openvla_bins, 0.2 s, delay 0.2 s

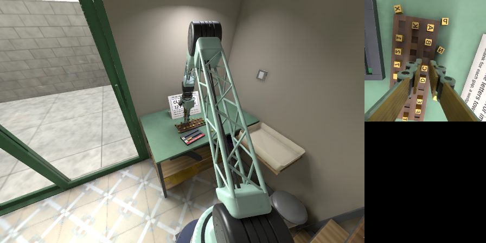R 42 -17 1180, 0 78 63, -44 -56 70, 19. Base. Camera 804, 0 -77 -64

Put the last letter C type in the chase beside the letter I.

128 129 129 128 128 128 27 128 128 128
